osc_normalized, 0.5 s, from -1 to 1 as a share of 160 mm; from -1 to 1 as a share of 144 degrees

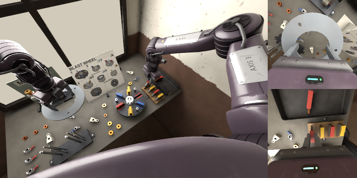R 566 -222 883, 0 0 -100, -92 -40 0, 13. L 457 280 989, 0 0 -100, 81 -59 0, 96. Base. Camera 129 -14 1478, 55 -12 -83, -21 -98 0

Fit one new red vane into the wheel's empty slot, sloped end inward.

[-0.252, 0.303, 0.522, 0.000, 0.000, 0.000, 0.99, -0.004, 0.000, 0.002, 0.000, 0.000, 0.000, -1.00, 0.000, 0.000, 0.000]
